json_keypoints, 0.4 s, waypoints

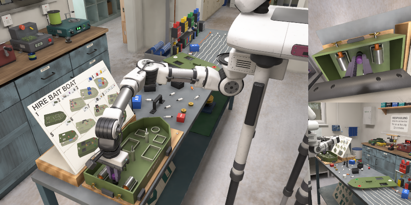R 503 527 58, 0 -1 -100, 100 1 0, 17. Base. Camera 76 1023 790, 39 -74 -55, -89 -45 -2
{"arm": {"points": [503.0, 527.8, 178.3, 484.7, 526.9, 58.2, 521.4, 527.3, 58.3]}, "base": [0.0, 0.0, 0.000]}

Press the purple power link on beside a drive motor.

{"arm": {"points": [503.0, 527.6, 175.6, 493.0, 527.0, 55.6, 513.0, 527.2, 55.6]}}
